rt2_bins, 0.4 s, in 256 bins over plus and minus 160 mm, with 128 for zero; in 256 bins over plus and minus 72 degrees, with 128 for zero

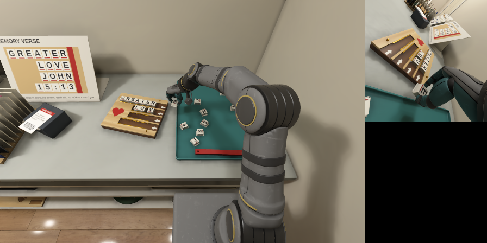R 547 192 80, 10 -5 -99, 42 91 -1, 12, tips 13 22 104, 12 55 105, 6 37 53. Base. Head 0 53. Camera 14 159 634, 61 0 -79, 0 -100 0

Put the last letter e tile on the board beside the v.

0 118 162 119 129 129 140 255 128 128 128 128 128 128 128 128 128 128 128 128 128 128
